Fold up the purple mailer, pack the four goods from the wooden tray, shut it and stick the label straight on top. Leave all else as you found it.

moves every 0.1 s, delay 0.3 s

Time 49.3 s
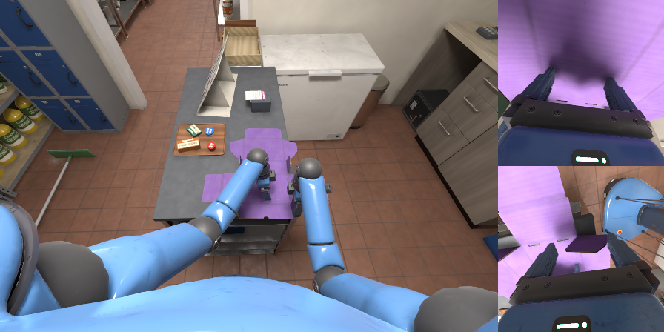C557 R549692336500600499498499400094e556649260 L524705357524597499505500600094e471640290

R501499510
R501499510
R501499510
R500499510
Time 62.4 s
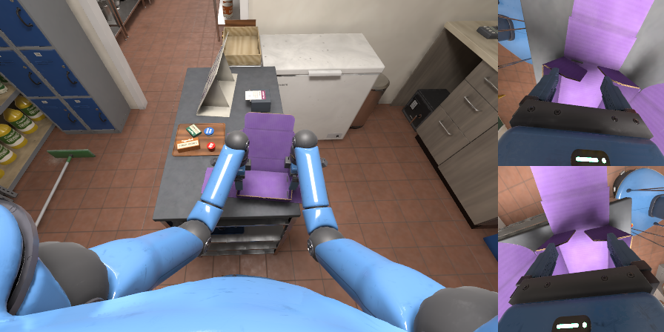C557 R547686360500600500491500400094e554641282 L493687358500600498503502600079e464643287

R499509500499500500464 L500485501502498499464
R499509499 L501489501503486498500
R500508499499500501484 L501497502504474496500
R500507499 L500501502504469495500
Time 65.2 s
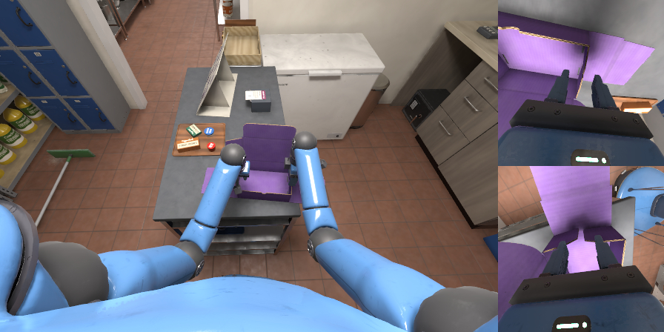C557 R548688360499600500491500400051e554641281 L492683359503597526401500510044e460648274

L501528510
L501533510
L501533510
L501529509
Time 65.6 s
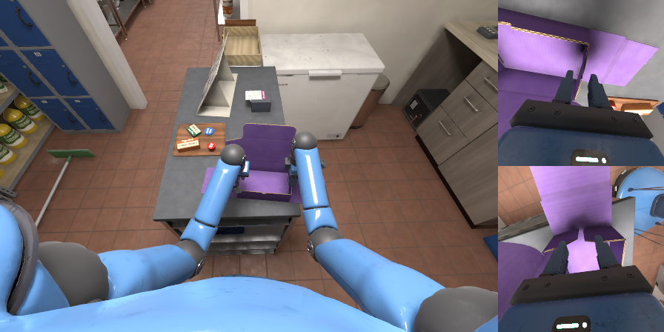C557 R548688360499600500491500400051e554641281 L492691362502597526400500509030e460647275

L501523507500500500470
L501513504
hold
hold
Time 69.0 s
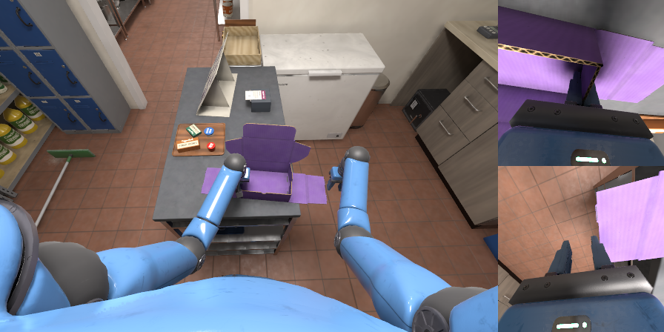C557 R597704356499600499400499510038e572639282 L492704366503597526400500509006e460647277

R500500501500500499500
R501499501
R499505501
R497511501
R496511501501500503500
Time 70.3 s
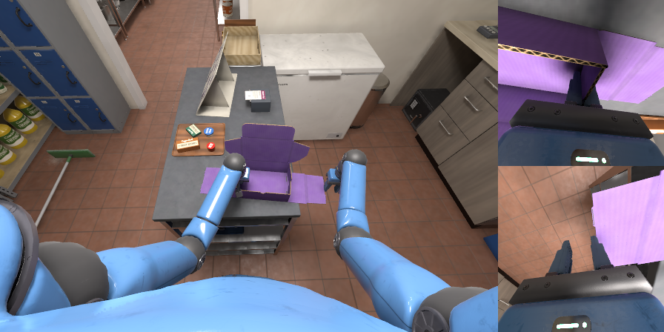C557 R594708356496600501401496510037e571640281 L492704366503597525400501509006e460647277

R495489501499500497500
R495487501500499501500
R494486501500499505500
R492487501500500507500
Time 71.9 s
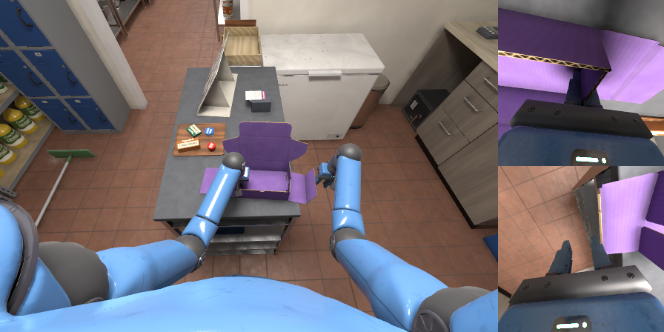C557 R579703359482598503402482509038e569640281 L492704366505597524401503510007e461646278

R490502501
R490495501
R492489501
R493485501
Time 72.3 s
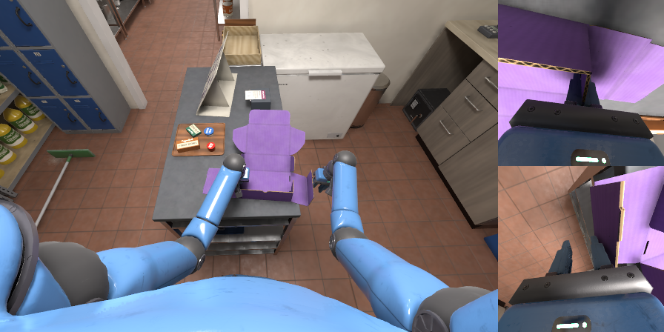C557 R576710358480598502403480510036e568640281 L492705366503597526400501509006e460647277

R492483501
R490481501502500499500
R489479501504500498509
R489481500505501501500
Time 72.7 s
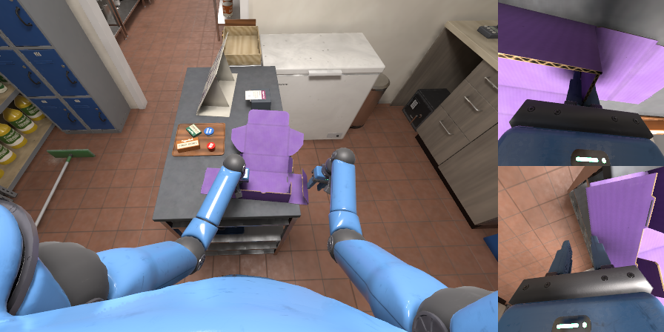C557 R574704358480598502402480510037e567641280 L492705366503597526400501510006e460647276

R489483501506501504500
R487483501507501507500
R484483502507501509500
R482484502506502509500
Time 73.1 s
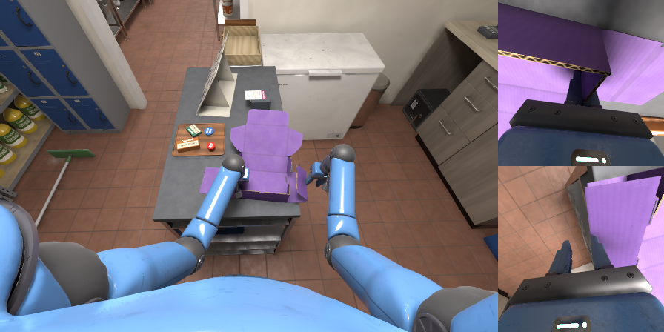C557 R570695359480598510403479509045e565643275 L492705366505596527401502510006e460647276

R480484502505502509500
R478486502503501507500
R478490502501500504500
R477496503
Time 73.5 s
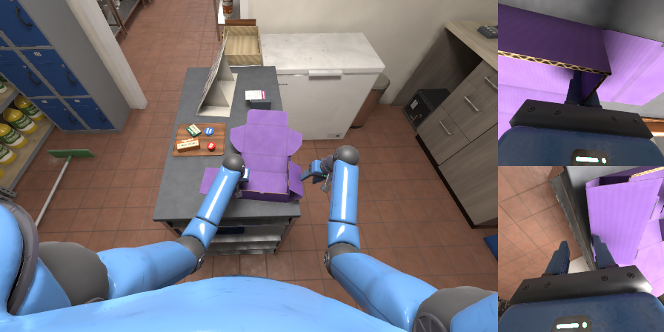C557 R562688359468593520406466509046e564645271 L492705366504597525401502510006e460647277

R478501503
R478503502
R479505502
R481507502500500497500
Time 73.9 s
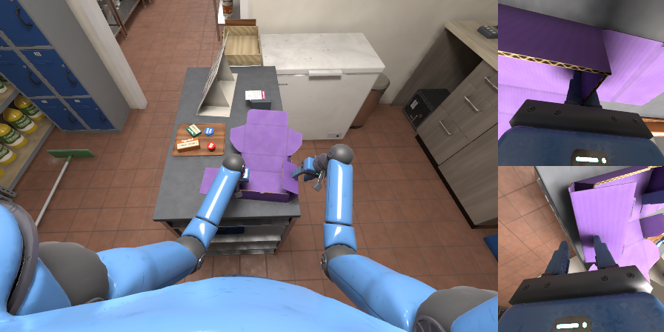C557 R553686360465592520408463509046e562645271 L492705366504597525401502510006e460647277

R484508502500500494500
R490509501499500493500
R497510500499500492500
R500510500499500491500
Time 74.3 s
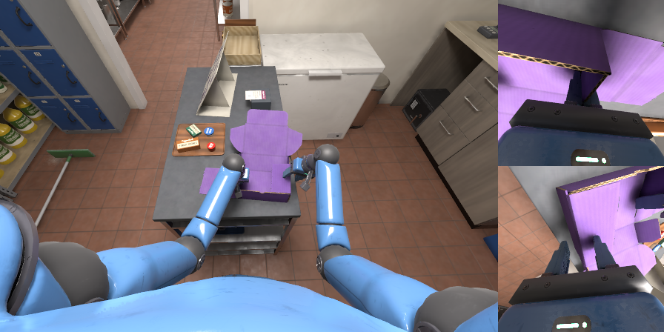C557 R544688361469593521406467509046e559646270 L492705366504597525401502510006e460647277

R500510501499500490500
R500510501499500490500
R501510500499500491500
R502510500499500491500
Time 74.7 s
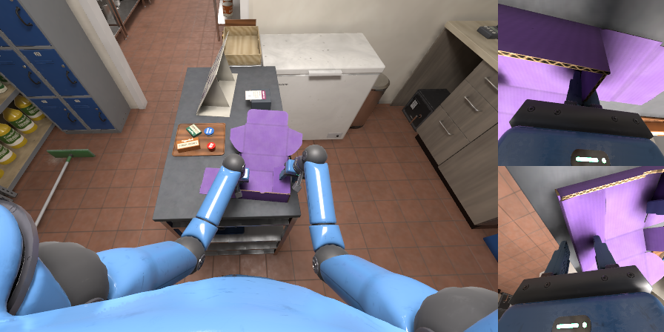C557 R543692361482596519403480510046e556645271 L492705366504597526400502510006e460647277

R504512501500500490496
R507515505507500490500
R510517509513500491496
R512522508513500494496
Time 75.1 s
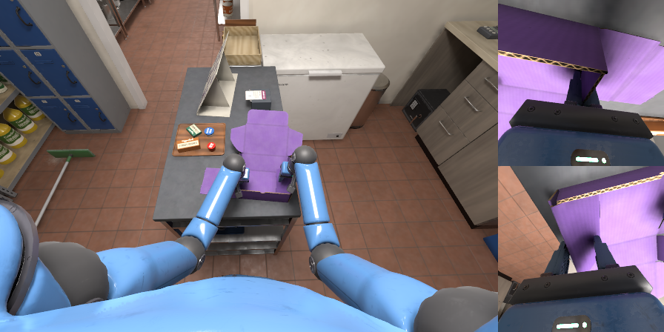C557 R543695361495598519401493510047e554645272 L492705366504597526400501510006e461647277

R513526506510501496500
R512524504505501497500
R510520501501501497496
R509518501499501496496
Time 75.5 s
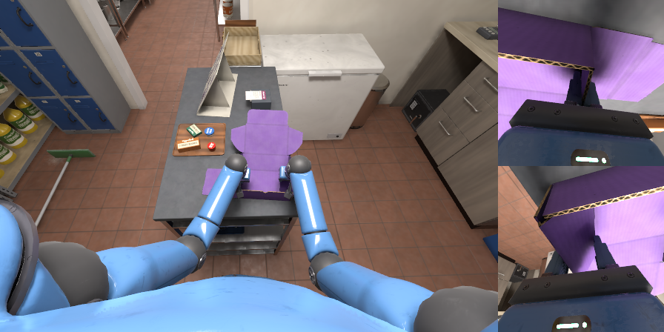C557 R545699366501593537400497509047e555648266 L492705367500596527400498508007e462646279

hold
R509515500498501496496
hold
R508513500
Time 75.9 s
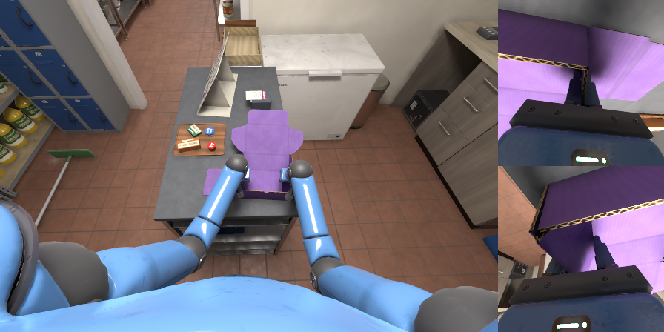C557 R546700366500592539400496508044e555648264 L492705367500596527400498509007e462647278

R507512500498501496496
hold
hold
R505506501500501498505
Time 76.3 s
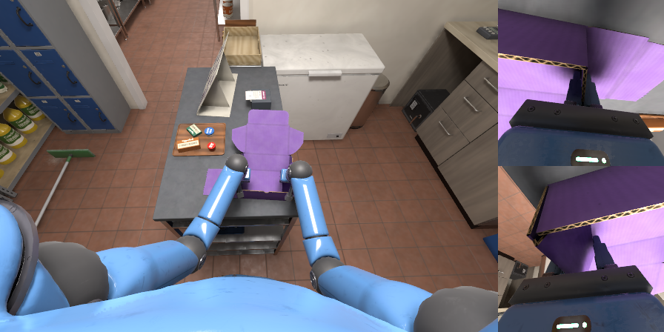C557 R546702365501593538400498509044e555648264 L492705366500597526400498508007e462646278

hold
hold
R504504501499501498505
hold
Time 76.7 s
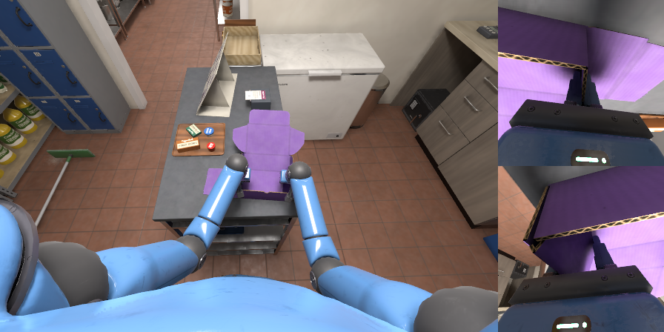C557 R546703365502593538400498508042e555648264 L492705366500597526400498508007e461646278

hold
hold
R502502501500501499517
R500500502
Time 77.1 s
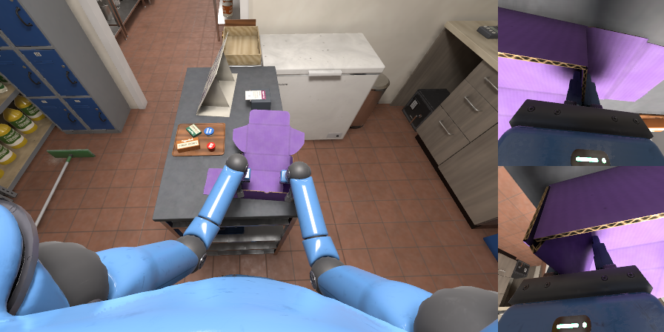C557 R546703365503593537400499509041e554648264 L492705366500597526400498508007e461646278

R500499502
R500497502
R500491501
R500484501
R500479501
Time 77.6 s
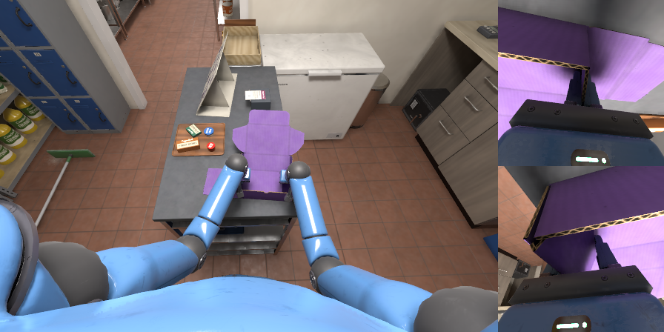C557 R546702365503593537400500509058e554648264 L492705366501597525400498509006e461646277

R501475501
R502473501
R502472502
R501471500498500500497
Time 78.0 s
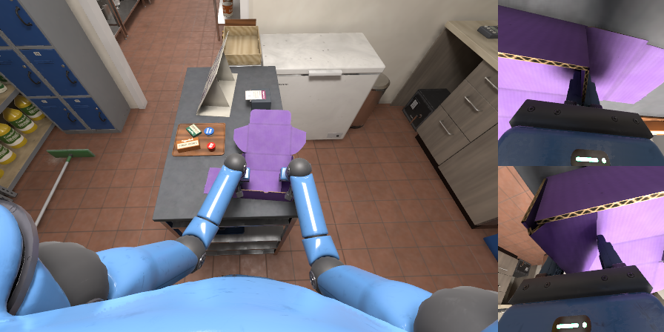C557 R546695364504593537400500509059e554648264 L492705366503597525400501509007e461646277

R501470498496500500500
R502469497494499500500
R503470497493499500500
R504472496493500500500
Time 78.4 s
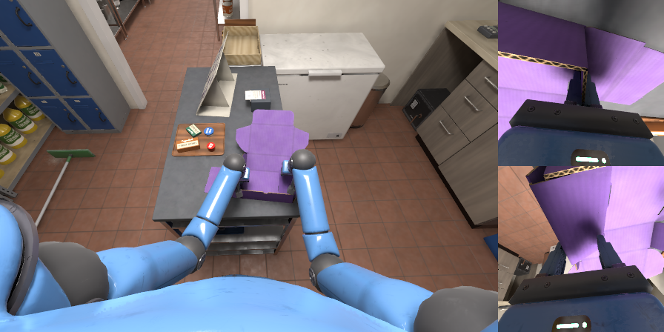C557 R547683364503593535400500510058e554647267 L492705366503597525400501509006e460647277

R504475495494500501500
R502485497496500501500
R501495499498500500503
R500500500
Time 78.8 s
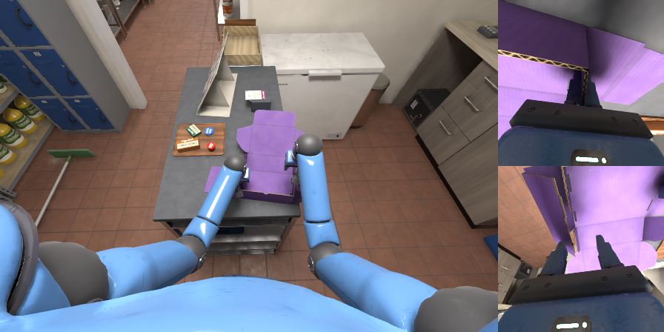C557 R548670362503596527400500509056e554644274 L492705366502597525400500509006e461646277

hold
hold
hold
hold
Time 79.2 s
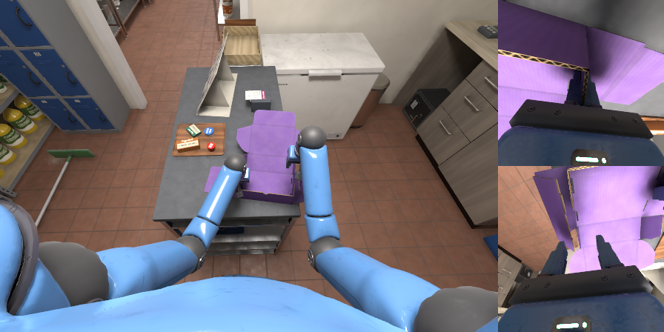C557 R549668362502597524400500509056e554644275 L492705366502597525400500509006e461646277

hold
hold
hold
R499499499
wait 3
R500502505497486497535
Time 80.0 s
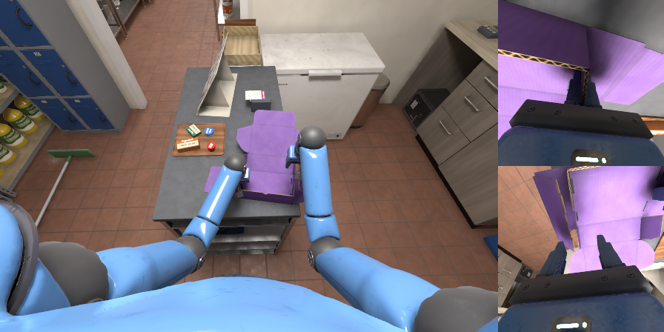C557 R548667362502597524400500509059e554644275 L492705366502597525400500509006e461646277

R500504510494471495500
R500504512493466495500
R500504512493466495500
R500504512493466494500
R501504511493466494500
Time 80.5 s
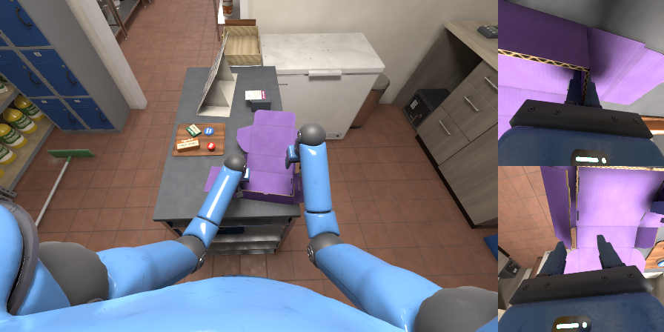C557 R549669364501598519402505481059e554641281 L492705366502597525400500509006e461646277

R501503511493466494500
R501503512493466494500
R500503512493466494500
R501504512493467495500
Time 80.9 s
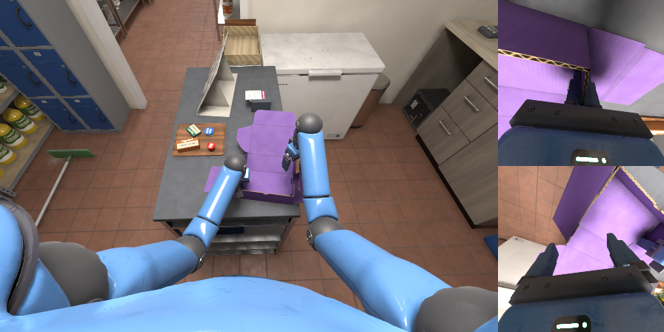C557 R549671369503600508425507434094e553636290 L492705366502597525400500509006e461646277

R501504513494471495500
R502505512495476496500
R502514507498486498500
R502524502
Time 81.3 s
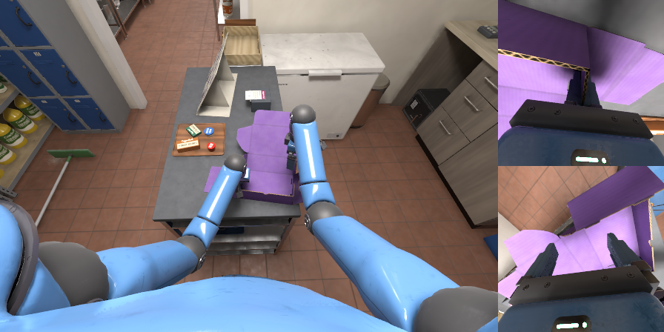C557 R549672375509600499468502405094e551629298 L492705366502597525400500509006e461646277

R504527499
R506525498500500500500
R505521499
R503516499
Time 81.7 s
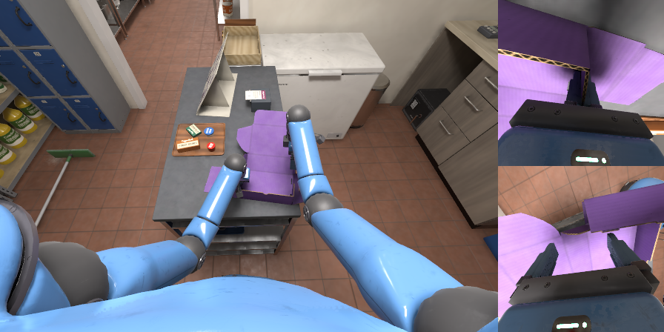C557 R550680377512599498485500401094e551628299 L492705366502597525400500509006e461646277

R500511495
R499506491
R498501489501500500500
R498498488502500500500
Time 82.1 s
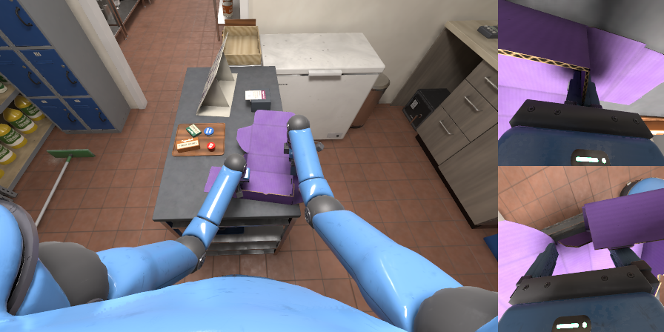C557 R552689376512599498485500401094e552630297 L492705366502597525400500509006e461646277

R498497489502500499500
R498497490502500499500
R498497489502500500500
R499497488502500500500
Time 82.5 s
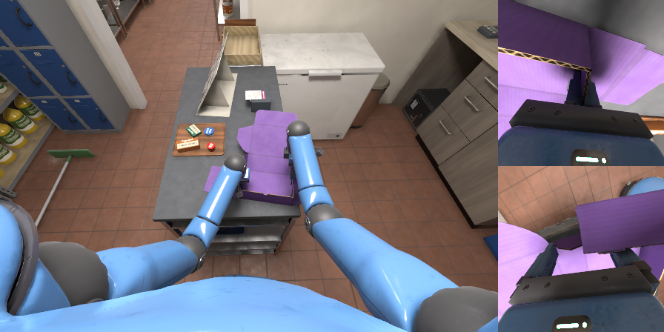C557 R552689372512599500485502401094e552634291 L492705366502597525400500509006e461646277

R499498489502500500500
R498499491502499500500
R499499494
hold
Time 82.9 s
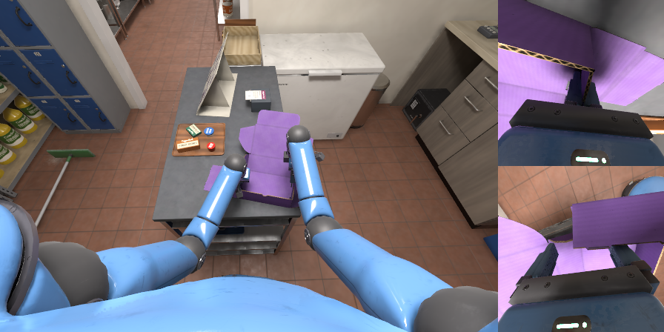C557 R551687367513599504485506401094e552639285 L492705366502597525400500509006e461646277

hold
hold
L500501501504500499500
L500500501508500499500
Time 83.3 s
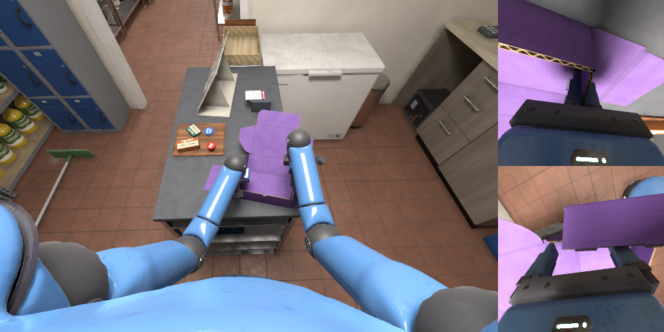C557 R551687364513599505486507401094e552640283 L492705366502597525400500509006e461646277

L500500502510500499500
R499500502500501499500 L500502502509500499540
R500501508498503499500 L500504502506500499540
R501501514497505499500 L500505502503501499540
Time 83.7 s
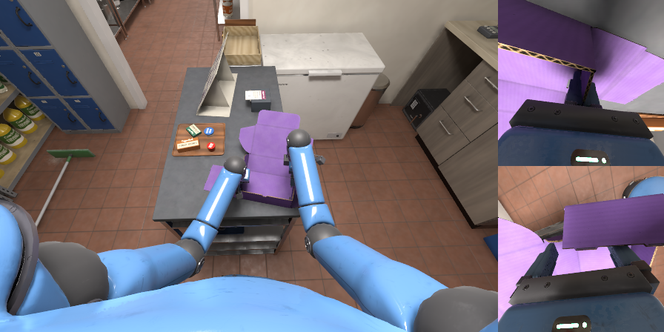C557 R551687365513599505486507401094e552640283 L492704366503595533400500509006e459648274

R502499517497506498500 L500505501502503500540
R501499516497507498500 L501505501502504500540
R500499515497507499500 L502503500501505500540
R501499513498506499500 L502503499501506500540
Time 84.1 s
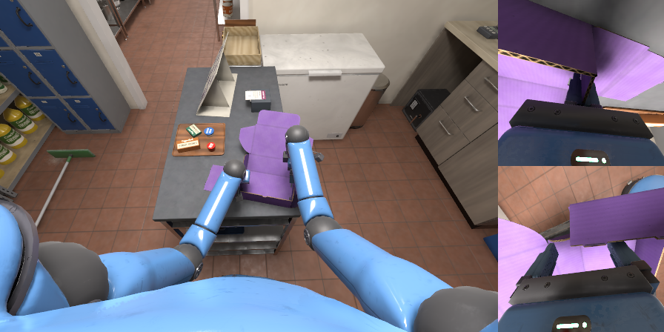C557 R551687369515599501479504402094e551636290 L492704366504593536401500511019e459648272

R503501506499503499500 L501503498501506499530
R505504499 L501503498501505499500
L501505499501503500500
R501501499 L500508499
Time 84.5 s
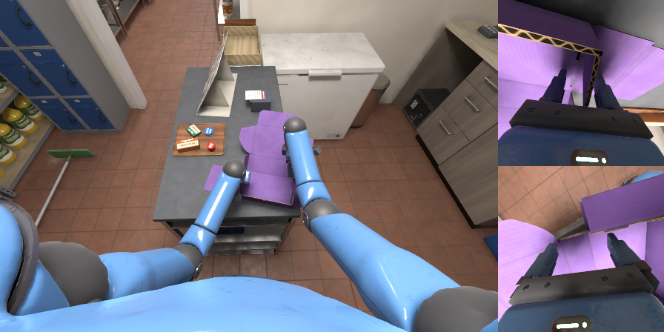C557 R552687374517598496471501404094e551630297 L493704366507593536402500519067e459648271

L500509499
L499510498
L499509498
hold
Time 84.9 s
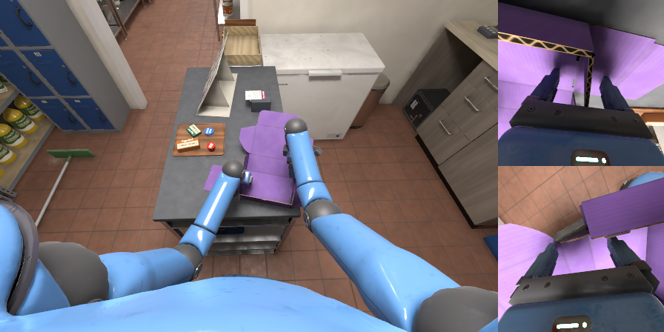C557 R553688374517598496471501404094e551631297 L494705367508593536402500522076e459648272

hold
R501502497500500502500 L499509497
R502505494501500503500 L499510497
R501506492 L499511497
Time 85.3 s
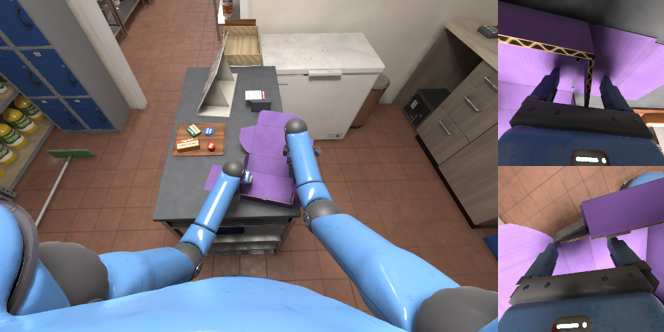C557 R553688374517598496471501404094e551631296 L494705367508593535402500522076e459648273

R499504491500500501500
R497500490
R497498488
R497496488
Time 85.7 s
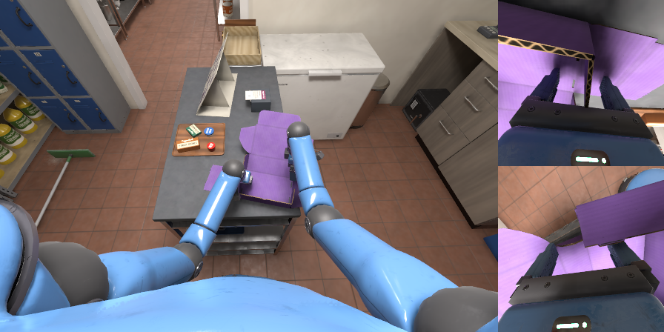C557 R553690370514599497471501404094e552634293 L494705367508593535402500522076e459648273

R497496488
R496497488
R496497488498499500500
R496497488496498501500
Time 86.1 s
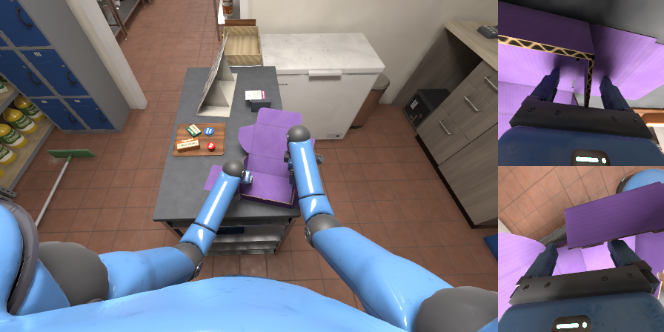C557 R552688365514599498471502404094e552637288 L494705367508593535402500522076e459648273

R496498487495497501500
R495499487496497501500
R495499487496498501500
R497500488
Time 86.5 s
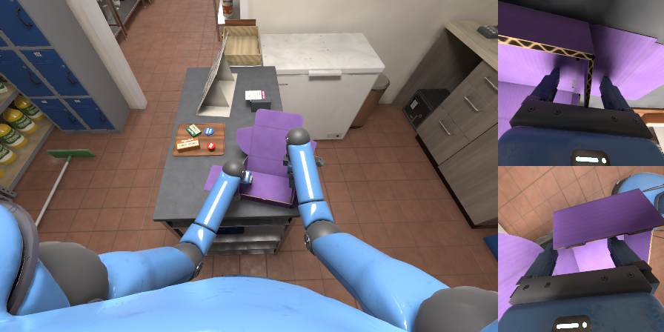C557 R550686359513599494474498403094e552639284 L494705367508593535402500522076e459648273

R498502490498500500500
R499503494500500501500
R500503498502499501488
R500504500502499501500
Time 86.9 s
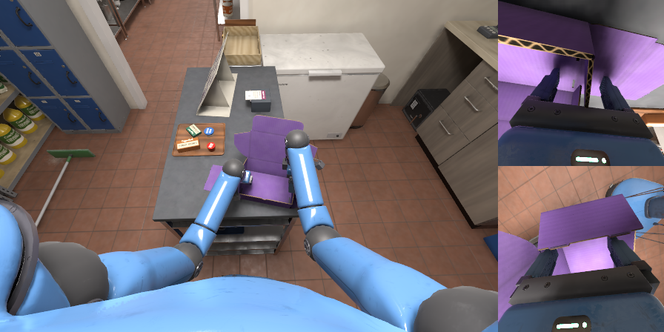C557 R549686354513599491476495403094e551641281 L494705367508593535402500522076e459648273

R500504500502500500476
R500504500501500500500
R500504500501500500467
R500505502
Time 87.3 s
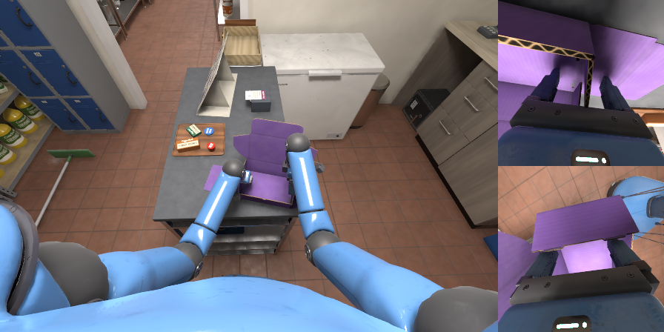C557 R549687353512599495477498403093e552642278 L494705367508593535402500522076e459648273

R500506502501500500491
R500506501
R500506501
R500507501
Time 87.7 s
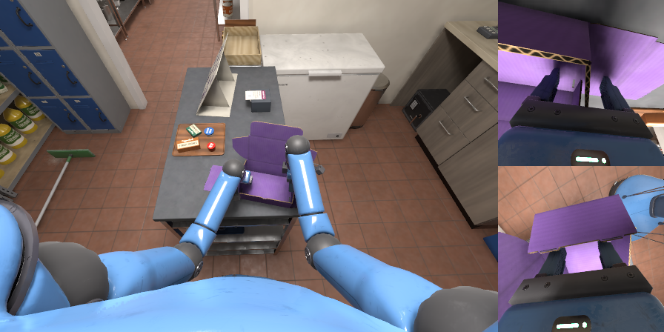C557 R548688353512599497477500403056e552643278 L494705367508593535402500522076e459648273

R500508501500500500500
hold
hold
hold
R500507501500499501491 L499505499501500500474
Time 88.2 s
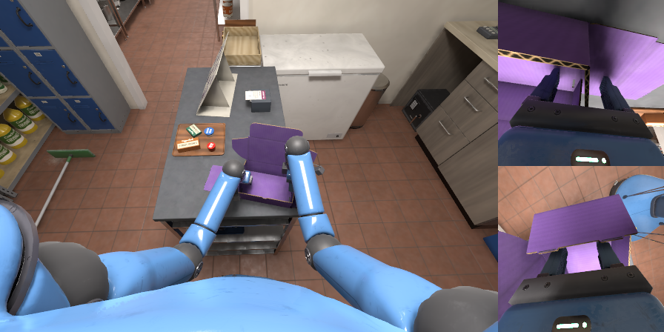C557 R549688353513599497477500403055e552643278 L494705368508593536402500522076e459648273

L499500499500499500460
L501498499498499500500
R500508500 L502496498495500501460
L503496498493500501500
